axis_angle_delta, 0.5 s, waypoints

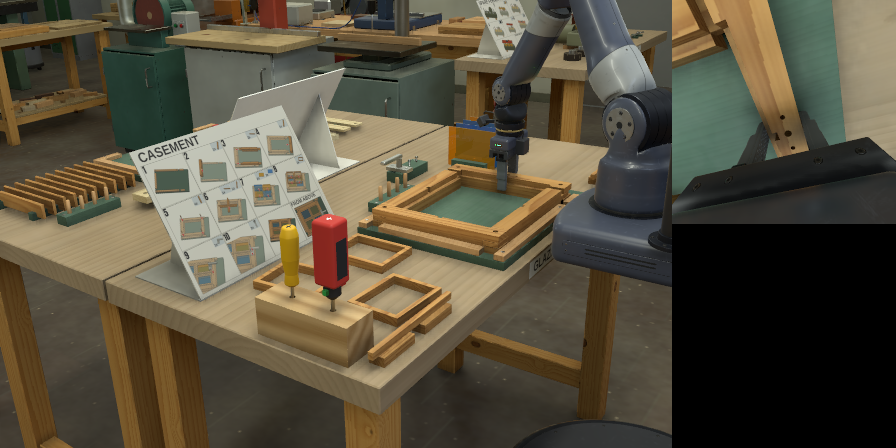R 393 -146 41, 0 0 -100, -1 -100 0, 45. Base. Camera -321 1456 642, 57 -73 -38, -80 -60 -4

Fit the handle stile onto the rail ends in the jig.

position: 0.1 1.6 0.0; rotation: 0.68 -0.13 -0.72 0.1; gripper: 3.5
base: 0.0 0.0 0.0
